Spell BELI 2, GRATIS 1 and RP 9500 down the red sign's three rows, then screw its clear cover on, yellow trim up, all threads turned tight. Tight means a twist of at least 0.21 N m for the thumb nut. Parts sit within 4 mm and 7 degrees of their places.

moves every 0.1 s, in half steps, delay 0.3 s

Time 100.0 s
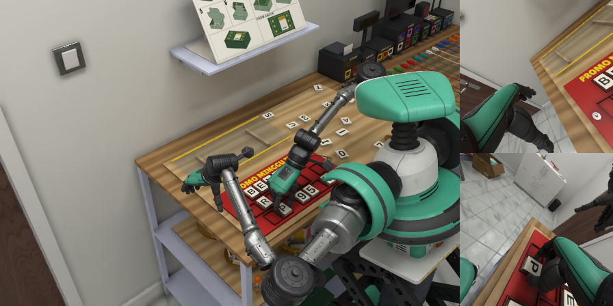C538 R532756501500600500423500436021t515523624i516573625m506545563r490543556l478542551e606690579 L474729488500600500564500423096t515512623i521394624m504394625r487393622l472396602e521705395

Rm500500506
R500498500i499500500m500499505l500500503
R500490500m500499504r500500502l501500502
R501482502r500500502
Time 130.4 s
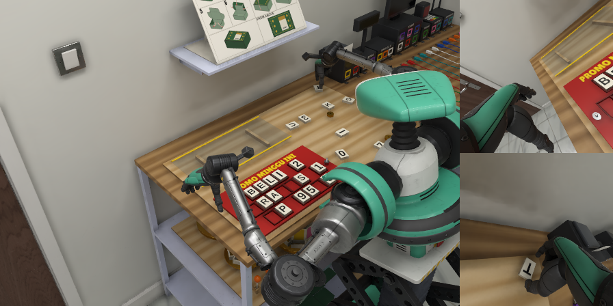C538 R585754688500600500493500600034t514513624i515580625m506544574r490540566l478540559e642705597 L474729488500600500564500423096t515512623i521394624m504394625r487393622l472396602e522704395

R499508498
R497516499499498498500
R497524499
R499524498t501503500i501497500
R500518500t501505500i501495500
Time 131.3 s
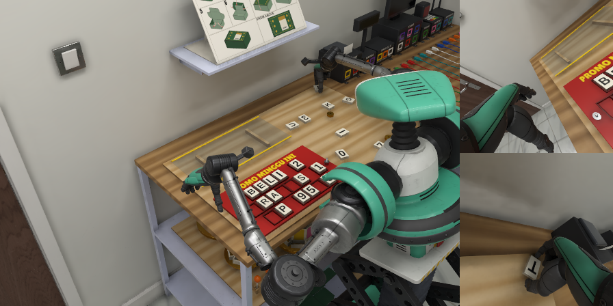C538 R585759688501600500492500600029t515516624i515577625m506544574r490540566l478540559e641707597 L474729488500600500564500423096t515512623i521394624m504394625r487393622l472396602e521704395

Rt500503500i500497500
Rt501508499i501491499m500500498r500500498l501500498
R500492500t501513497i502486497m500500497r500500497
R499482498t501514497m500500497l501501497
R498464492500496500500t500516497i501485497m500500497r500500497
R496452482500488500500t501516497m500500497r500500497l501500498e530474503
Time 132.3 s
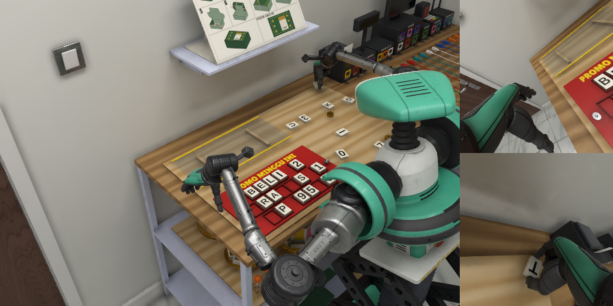C538 R584752685501600500485500599024t515519624i515573625m506544569r490540562l479540556e648703597 L474729488500600500564500423096t515512623i521394624m504394625r487393622l472396602e521705395

R463496383500422500500
R462500381498422501500m500500497r500501498l500501498e548506493
R461500384498422501500e534504493
R463500383498422501500m500501498r500501498l500501498e520508495
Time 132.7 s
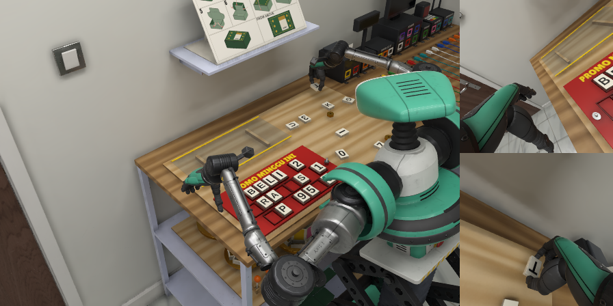C538 R578747664501600501442500582024t515520624i515573625m506544566r490541559l478541553e664703596 L474729488500600500564500423096t515512623i521394624m504394625r487393622l472396602e521704395

R463498383498422501500e508508498
R463500383498422501500
R460502382498422501500
R458498383498422501500
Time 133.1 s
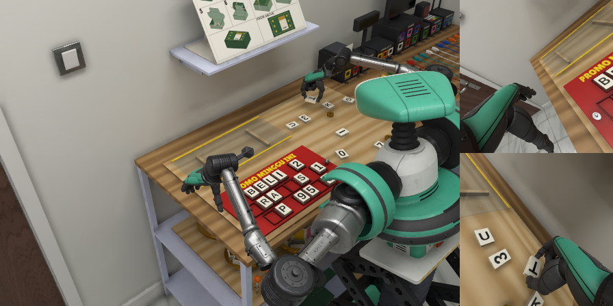C538 R570747639500600501407500538024t515520624i515573625m506544563r490542557l478542551e669704595 L474729488500600500564500423096t515512623i521394624m504394625r487393622l472396602e521704395

R463500383498422501500
R462500381500420500500e451506508
R460500382500422500500e437502507
R460500382497422499500e429506504
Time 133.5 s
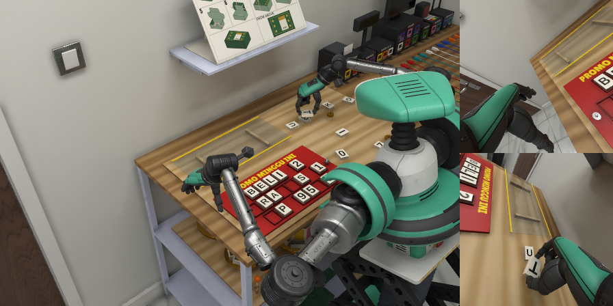C538 R562747614500600501402500481024t515520624i515573625m506545563r490542556l478542551e664707596 L474729488500600500564500423096t515512623i521394624m504394625r487393622l472396602e521705395

R462502381497422499500e419508501
R462500381498422501500
R463498383500424500500
R463500383500424500500
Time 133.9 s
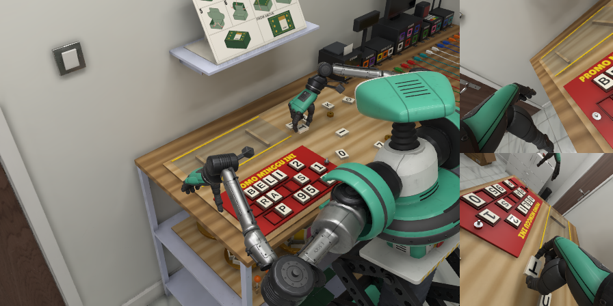C538 R554747589500600500428500431024t515520624i515573625m506545563r490542556l478542551e649708598 L474729488500600500564500423096t515512623i521394624m504394625r487393622l472396602e521705395

R463500383500424500500e391500469
R463500383499424498500e388494458
R463498383500424500500e383494444
R464500385500426500500e386496432
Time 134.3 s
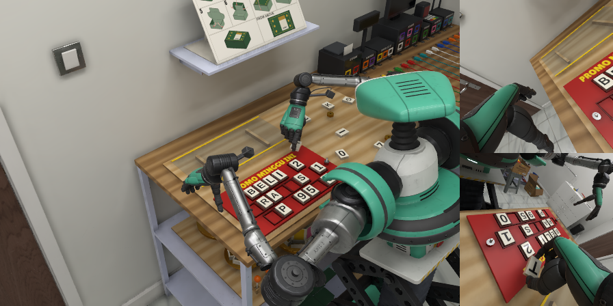C538 R546747564500600500478500403024t515520624i515573625m506545563r490542556l478542551e627709593 L474729488500600500564500423096t515512623i521394624m504394625r487393622l472396602e521704395

R467502396500432500500e399496426
R473508409500440500500e415488427
R479512426500454500500e437480437
R484516446499466503500e455478450
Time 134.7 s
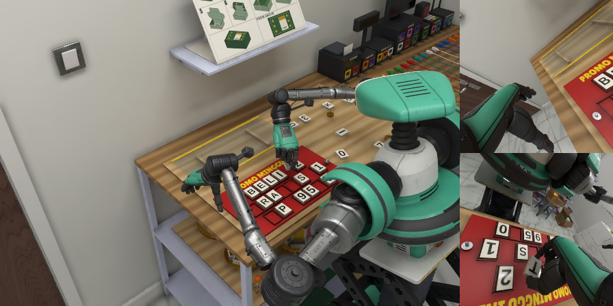C538 R538747539500600500533500406024t515520624i515573625m506545563r490542556l478542551e603708580 L474729488500600500564500423096t515512623i521394624m504394625r487393622l472396602e521704395

R490516469499478503500e474484468
R495514485500490500500e487492482
R497508495
R500504500
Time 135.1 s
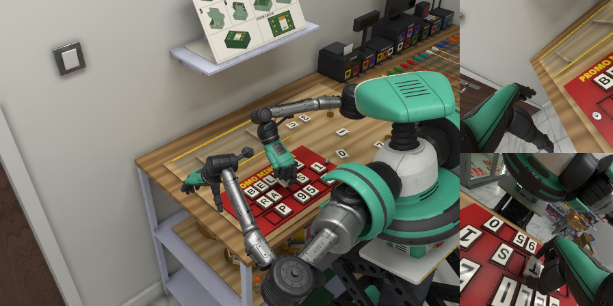C538 R534750525500600500561500421024t515520624i515573625m506545563r490542556l478542551e593704569 L474729488500600500564500423096t515512623i521394624m504394625r487393622l472396602e521705395

R501502502501500502500
hold
hold
R503504501500496500500
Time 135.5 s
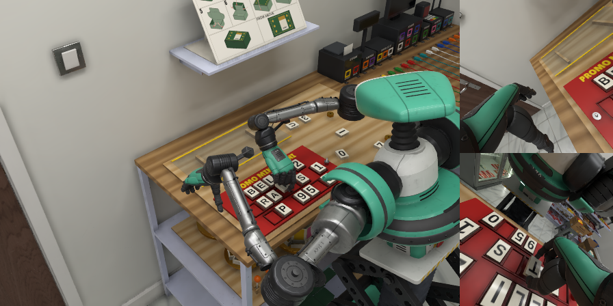C538 R533752524500600500563500423024t515520624i515573625m506545563r490542556l478542551e592704568 L474729488500600500564500423096t515512623i521394624m504394625r487393622l472396602e521705395

R503512501499494498500
R503518501
R500518500500498500500t501511498i502488498r500501500
R500512500t500504500i500496500
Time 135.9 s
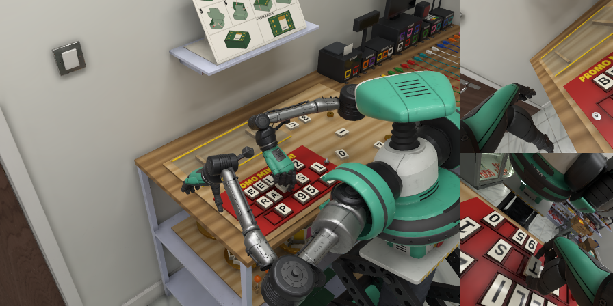C538 R534753524500600500565500424024t515520624i515573625m506545563r490542556l478542551e592704568 L474729488500600500564500423096t515512623i521394624m504394625r487393622l472396602e521705395

R500506500t500499500i500501500r500499500
Rt500499500i500501500r500499500
Rt500501500i500499500
R500498500t500501500i500500499
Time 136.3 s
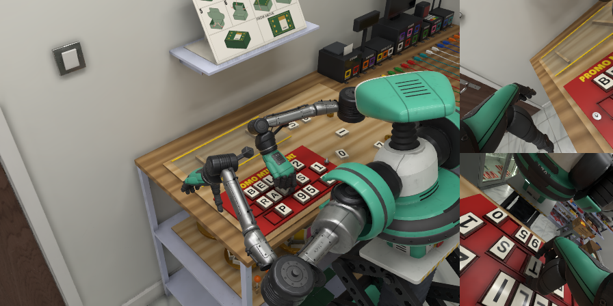C538 R534756524500600500566500425026t515519624i515574626m506545563r490543556l478542551e592706567 L474729488500600500564500423096t515512623i521394624m504394625r487393622l472396602e521705395

R500496500t500497500i500503500
R500496500t500495500i500505500
Ri500505500
R502498499i500502500m500500502r500500501l500499501
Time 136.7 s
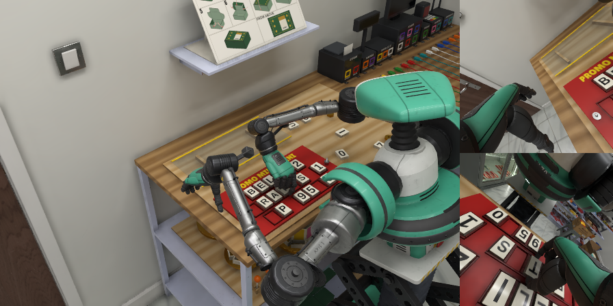C538 R533756524500600500566500425027t515518624i514575625m506545563r490542556l478542551e592706567 L474729488500600500564500423096t515512623i521394624m504394625r487393622l472396602e521705395

Rt500499500m500499504r500500503
hold
Rl500500501
R500498500l501500501
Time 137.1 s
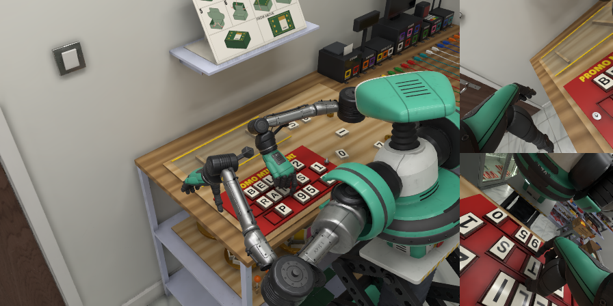C538 R534755524500600500566500425034t515514624i514580625m506545563r490542556l478542551e592706567 L474729488500600500564500423096t515512623i521394624m504394625r487393622l472396602e521705395

R500492500l501500501
R501482502500502500500r500499501l500500501
R510472511500506500500m500500504r500500502l501498503
R519466522500514500500t500499500i500501500m500500505r500500502l500499503e526480532
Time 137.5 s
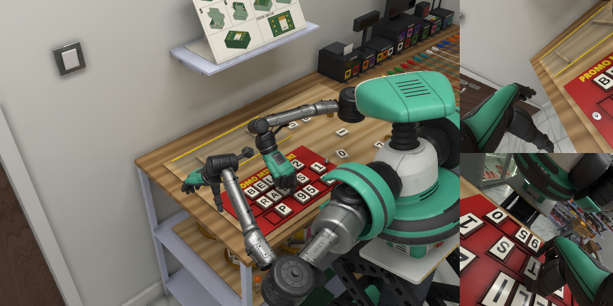C538 R534755524500600500566500425033t515514624i514580625m506544567r490542559l478541552e592705567 L474729488500600500564500423096t515512623i521394624m504394625r487393622l472396602e521705395

R533468542500526500500m500500506r500500502e550480556
R548476561500536500500r500500502l501498503e575488575
R561488579498546501500l501498503e600498586
R568496590497552499500m500500501r500500502l501499503e618500582
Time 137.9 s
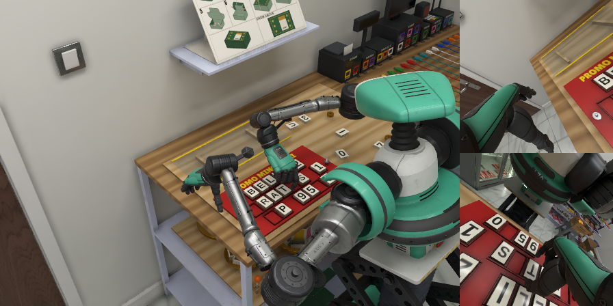C538 R536749527500600500560500420033t515513624i514580625m506544571r490541561l478540555e598702574 L474729488500600500564500423096t515512623i521394624m504394625r487393622l472396602e521704395

R574498591499554498500m500500501r500500502e625502570
R573498590499554498500e629502554
R571498590500554500500r500500502l500501501e631502540
R572500592500554500500e632502527
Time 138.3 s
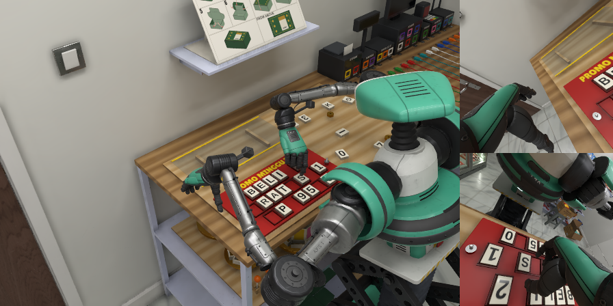C538 R549747544500600500529500404034t515513624i514580625m506544574r490541563l479538558e622702591 L474729488500600500564500423096t515512623i521394624m504394625r487393622l472396602e521705395

R572500592499556498500r500499501l500500501e628502513
R572498592499556498500r500499501e626502501
R572498592500554500500e621502490
R572500592500554500500
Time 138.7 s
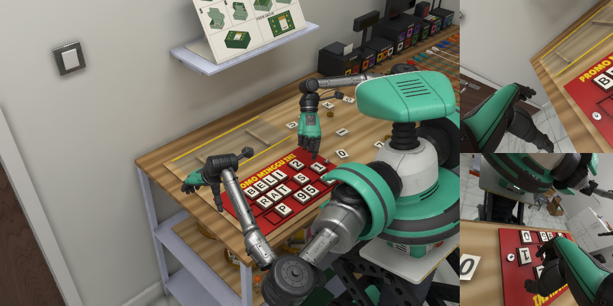C538 R565747564499600500488500401034t515513624i514580625m506544574r490541565l479539559e650702597 L474729488500600500564500423096t515512623i521394624m504394625r487393622l472396602e521705395

R572500592500554500500
R570502589499552498500
R564506580499548498500
R555512569502542499500
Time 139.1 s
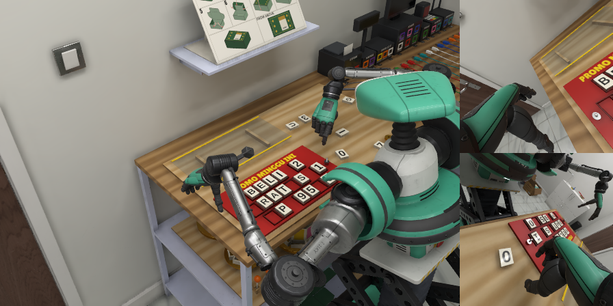C538 R580747584499600500449499414034t515513624i514580625m506544574r490540566l479539560e675704594 L474729488500600500564500423096t515512623i521394624m504394625r487393622l472396602e521705395

R542520553502532499500
R529526537500522500500
R516524521500512500500
R506518508
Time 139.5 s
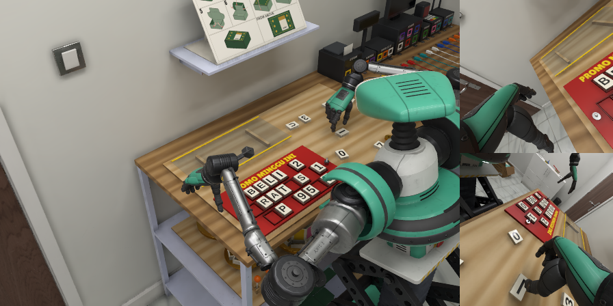C538 R593749600500600500423500436034t515513624i514580625m506544574r490540566l479539560e688706588 L474729488500600500564500423096t515512623i521394624m504394625r487393622l472396602e521705395

R501510502
hold
hold
hold
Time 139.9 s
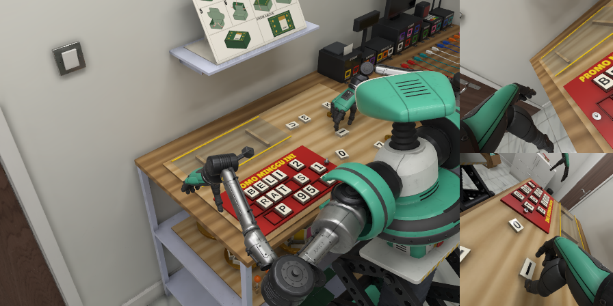C538 R596754604500600500418499442034t515513624i514580625m506544574r490540566l479539560e690706586 L474729488500600500564500423096t515512623i521394624m504394625r487393622l472396602e521705395

hold
R499508498
R499516498500498500500
R499522498
R500524500t500503500i500497500
R500520500t500505500i500495500
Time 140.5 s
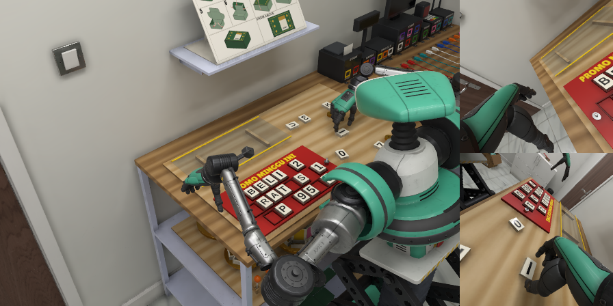C538 R596755604500600500419500442034t515513624i514580625m506544574r490540566l479539560e690707586 L474729488500600500564500423096t515512623i521394624m504394625r487393622l472396602e521705395

R500512500
Rt500504500i500495500
Rt500504500i500495500
Rt500504500
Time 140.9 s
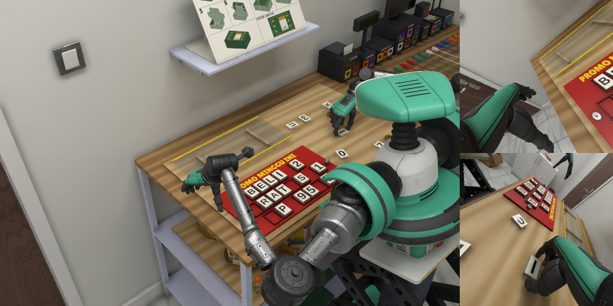C538 R596759604500600500419500441030t515516624i514577625m506544574r490540566l479539560e690708587 L474729488500600500564500423096t515512623i521394624m504394625r487393622l472396602e521705395

Rt500505500i500499500
R500500500i501496499
R500492500t501510498i502490498m500500498r500500498l500500498
R499482498500500500500t501515497i502485497m500500497r500500497l501500497
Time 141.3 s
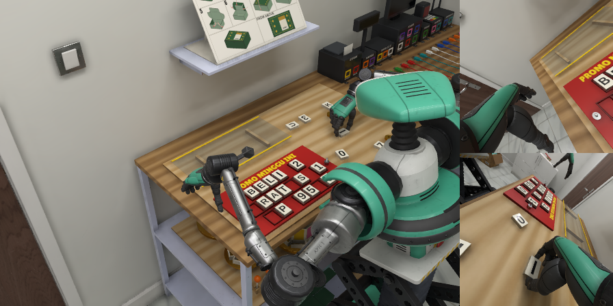C538 R596759604500600500419500441027t515517625i515574626m506544574r490540566l479539560e690708587 L474729488500600500564500423096t515512623i521394624m504394625r487393622l472396602e521705395

R495466494500502500500m500500497e500486500
R489452485500508500500i501485497m500500497r500500497l501501497
R475448465500520500500m500500497r500500497
R460456443500532500500m500500497l500500497
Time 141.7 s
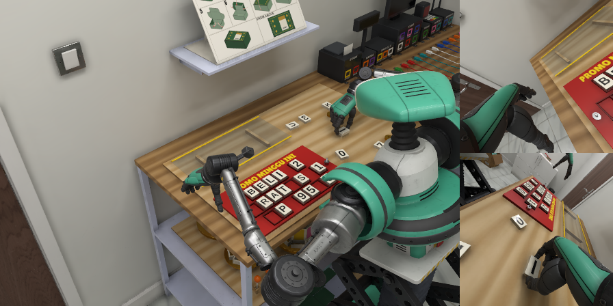C538 R596756603500600500419500442024t515519624i515573625m506544571r491540563l479539557e690706587 L474729488500600500564500423096t515512623i521394624m504394625r487393622l472396602e521704395

R445470424500544500500t501514497m500500497r499500497l500500498
R434486410498554501500
R427494401498558501500m500500497r500501497l500501498
R427498400498558501500e446480527
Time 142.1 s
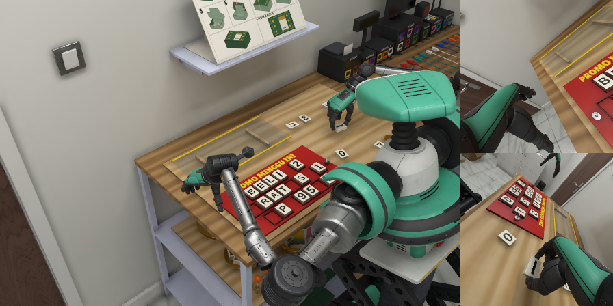C538 R588747592500600501408501461025t515518624i515572625m506544568r491540560l479539554e690704586 L474729488500600500564500423096t515512623i521394624m504394625r487393622l472396602e521704395

R427500400498558501500m500500497r500501498l500501498e421470535
R427500401500560500500e387464537
R427498401500560500500e356462532
R426498402498560501500m500501499r500501499l500501499e331462517
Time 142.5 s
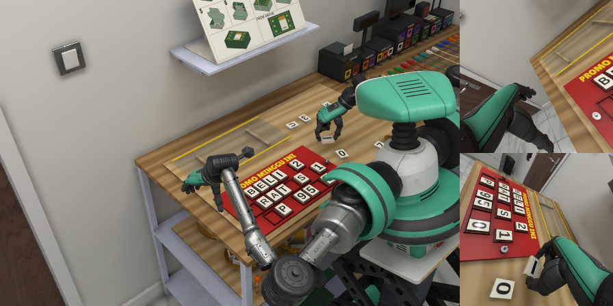C538 R572746571501600500400501502024t515518624i515572625m506544565r490541558l479540552e679700592 L474729488500600500564500423096t515512623i521394624m504394625r487393622l472396602e521705395

R425498400499560503500e314460494
R427500401501558502500e310462467
R435504409500552500500r499502499e330472449
R445506420500546500500
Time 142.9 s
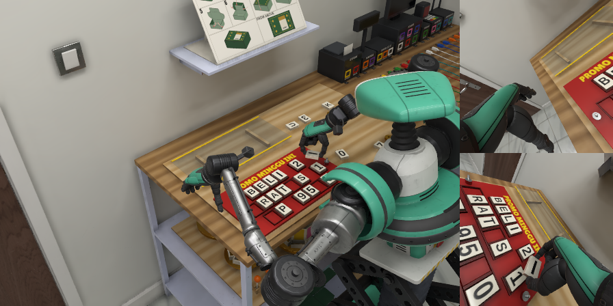C538 R556746550501600500410501544025t515518624i515572625m506545563r490542556l478541551e644692596 L474729488500600500564500423096t515512623i521394624m504394625r487393622l472396602e521705395

R458514438500536500500
R468516455499526503500
R481518474499516503500
R491514486500508500500
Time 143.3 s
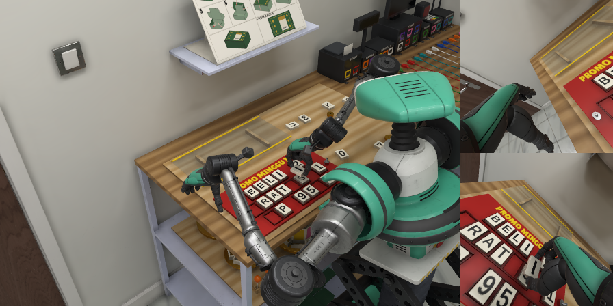C538 R544748534501600500431500572025t515518624i515572625m506545563r490543556l478542551e613688584 L474729488500600500564500423096t515512623i521394624m504394625r487393622l472396602e521705395

R497508495
R499504498
hold
hold
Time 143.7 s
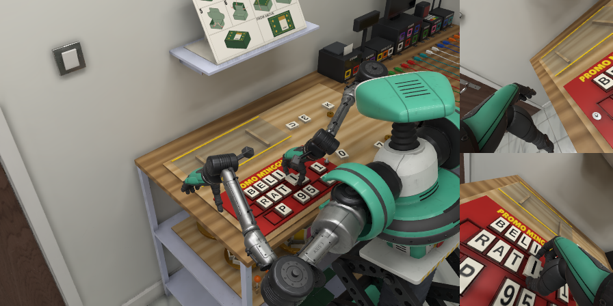C538 R541751530500600500437500577025t515518624i515572625m506545563r490543556l478542551e607690580 L474729488500600500564500423096t515512623i521394624m504394625r487393622l472396602e521705395

hold
R501506502500498500500
R500514504
R499520503500498500500
R498522501t501511498i502489498
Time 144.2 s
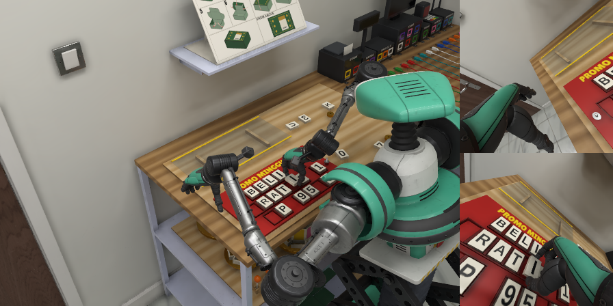C538 R541751530500600500436500577025t515518624i515572625m506545563r490543556l478542551e607690580 L474729488500600500564500423096t515512623i521394624m504394625r487393622l472396602e521705395

R500518500t500504500i500496500
R500508500t500499500i500501500
R502504499t500499500
Rt500501500
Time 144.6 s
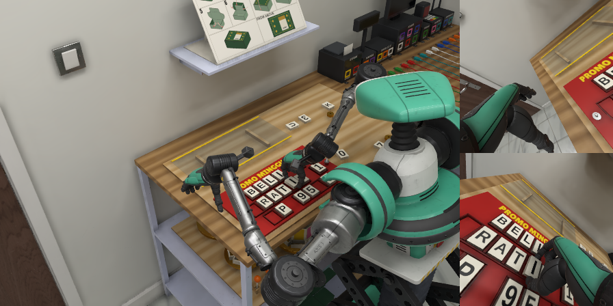C538 R541756530500600500435500576025t515518624i515572625m506545563r490543556l478542551e606692580 L474729488500600500564500423096t515512623i521394624m504394625r487393622l472396602e521705395

R501500502t500501500i500501500
R501496502t500497500i500505500
Rt500496500i500506500
hold
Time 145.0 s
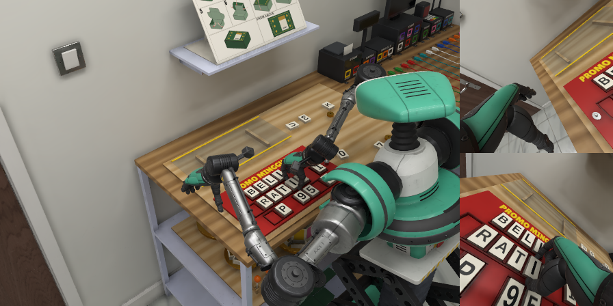C538 R541756530500600500435500576028t515516624i515573625m506545563r490543556l478542551e606692580 L474729488500600500564500423096t515512623i521394624m504394625r487393622l472396602e521705395

Rt500499500m500499504r500498502l500498502
Rt500499500
hold
Rr500500501l501500501
